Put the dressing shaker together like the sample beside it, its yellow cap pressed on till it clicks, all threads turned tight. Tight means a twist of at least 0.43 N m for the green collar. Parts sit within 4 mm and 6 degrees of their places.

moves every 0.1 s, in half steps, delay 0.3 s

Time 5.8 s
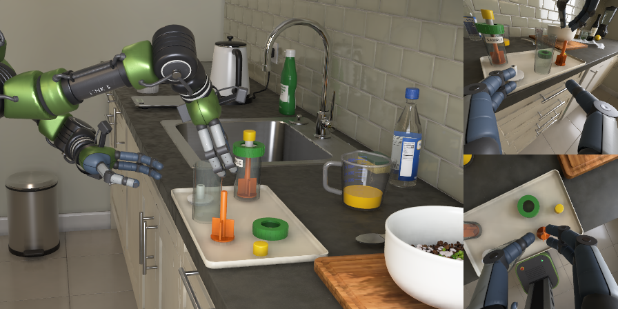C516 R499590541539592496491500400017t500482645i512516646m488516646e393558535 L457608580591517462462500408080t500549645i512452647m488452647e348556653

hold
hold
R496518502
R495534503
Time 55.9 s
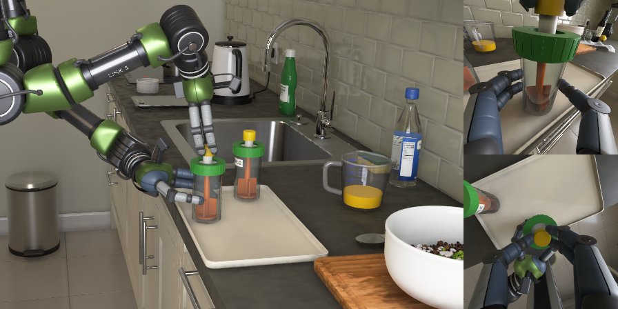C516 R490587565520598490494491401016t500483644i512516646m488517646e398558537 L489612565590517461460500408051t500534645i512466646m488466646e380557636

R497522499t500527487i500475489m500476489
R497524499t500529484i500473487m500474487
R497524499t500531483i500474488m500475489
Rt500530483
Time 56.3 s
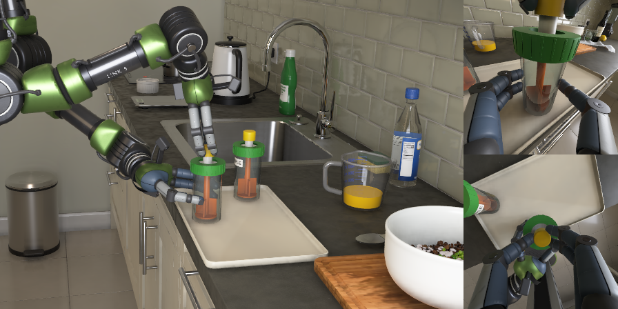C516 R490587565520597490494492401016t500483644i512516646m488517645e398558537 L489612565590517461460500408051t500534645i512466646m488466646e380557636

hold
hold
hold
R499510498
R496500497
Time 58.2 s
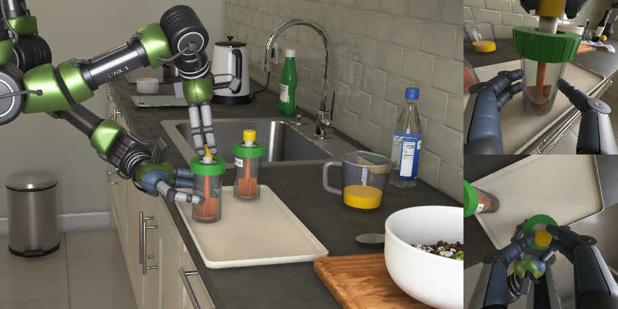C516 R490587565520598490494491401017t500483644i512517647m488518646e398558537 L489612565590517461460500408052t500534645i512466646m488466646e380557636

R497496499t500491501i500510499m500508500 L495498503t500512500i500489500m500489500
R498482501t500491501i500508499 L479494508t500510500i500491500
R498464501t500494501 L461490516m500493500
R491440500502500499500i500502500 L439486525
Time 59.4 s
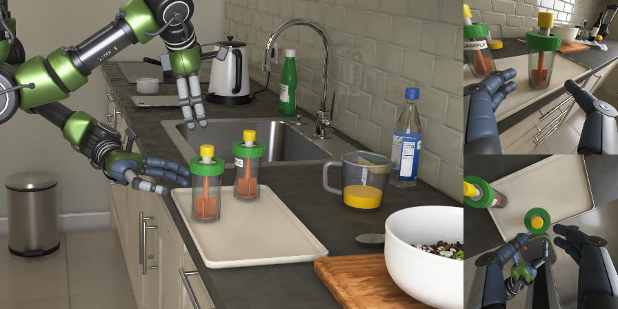C516 R484572563524597496496497400040t500471645i512528646m488528646e395558536 L471608573590518461460500408077t500548645i512454646m488453646e360558646

hold
L498500501
hold
hold
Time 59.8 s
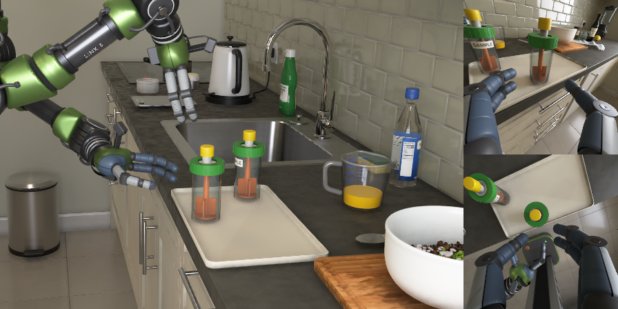C516 R480569562526597499496500400040t500471645i512528646m488528646e391558535 L466607575590517461460500408077t500548645i512454646m488453646e355557649

hold
R497500499
hold
hold
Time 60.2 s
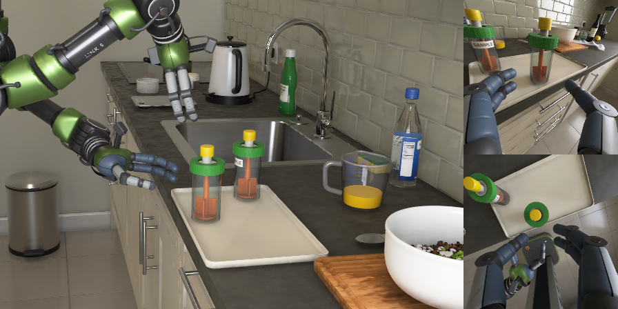C516 R480569562526597499496500400040t500471645i512528646m488528646e391558535 L466607575590517461460500408077t500548645i512454646m488453646e355557649

hold
hold
hold
hold
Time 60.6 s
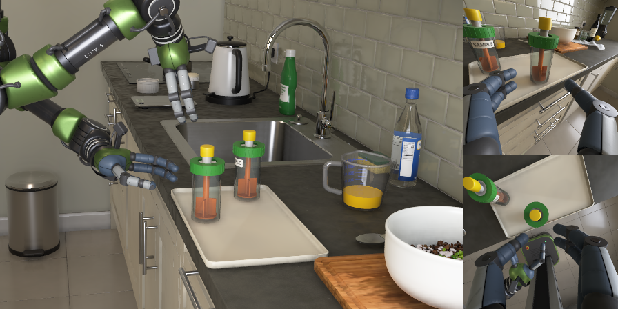C516 R481569562526597499496500400040t500471645i512528646m488528646e391558535 L466607575590517461460500408077t500548645i512454646m488453646e355557649

hold
hold
hold
hold
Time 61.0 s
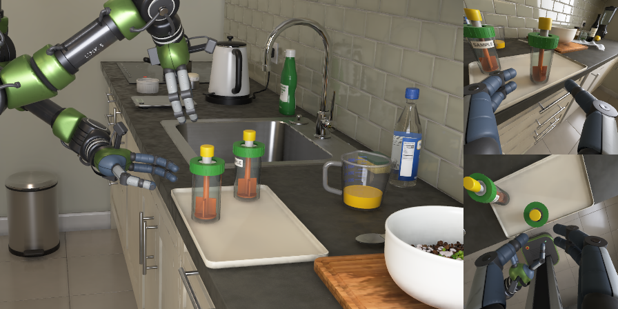C516 R480569562526597499496500400040t500471645i512528646m488528646e391558535 L466607575590517461460500408077t500548645i512454646m488453646e355557649

done
